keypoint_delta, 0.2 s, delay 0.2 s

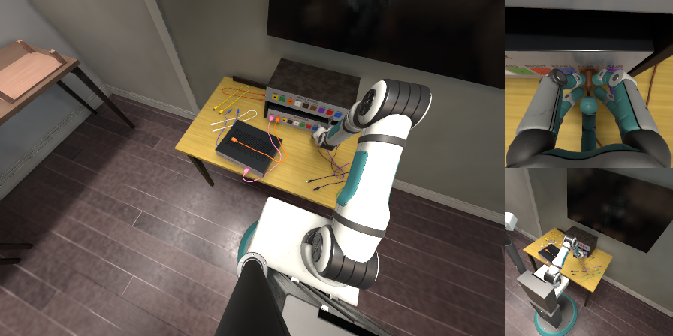R 407 825 603, 23 70 68, 37 58 -72, 24, tips 0 -23 147, 21 -7 147, 10 13 146, 12 -17 93, -16 -5 147. Base. Camera 1637, 0 91 42, 100 0 0

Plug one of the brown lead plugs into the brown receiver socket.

R507469466509503495503498501t500500499i500500500m499500500r500500501l500500500
